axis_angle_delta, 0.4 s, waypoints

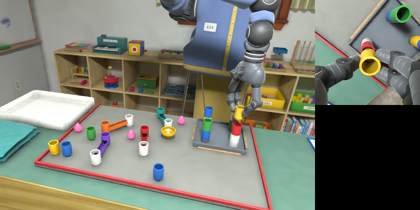R 562 193 180, -1 -2 -100, -64 -77 2, 21, tips 0 -21 176, 15 22 178, -15 23 178. Base. Camera 1354 229 548, -81 -38 -44, -44 90 3

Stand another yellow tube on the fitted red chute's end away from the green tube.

position: 0.0 0.1 -0.3; rotation: 0.71 -0.69 0.13 0.1; gripper: 0.7; thumb: 0.0 2.4 -1.1; index: 0.0 -2.0 -0.8; middle: 0.0 -1.9 -0.8
base: 0.0 0.0 0.0
